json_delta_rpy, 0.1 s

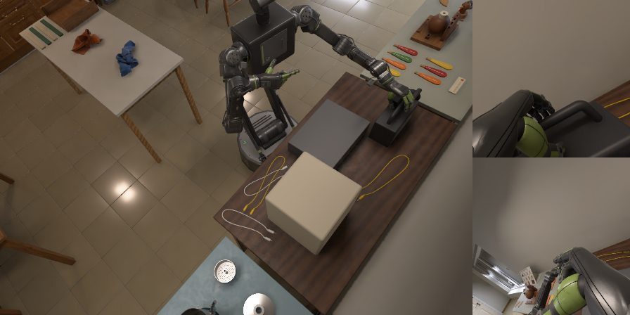R 328 -111 531, -26 96 -9, 96 27 3, 72, tips 15 -12 123, 15 106 124, 6 44 75, -10 40 67, -21 39 60. L 659 341 183, 49 -11 -86, -86 -19 -47, 52, tips 15 -13 124, 21 -80 125, 4 -80 126, -12 -81 122, -28 -82 109. Base. Camera 1073 -720 1501, -46 17 -87, 56 81 -14

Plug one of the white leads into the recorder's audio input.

{"left": {"position": {"x": 0.0, "y": 0.5, "z": -0.3}, "grip": 0.43, "middle": {"middle_x": 0.0, "middle_y": 1.1, "middle_z": 0.0}}}
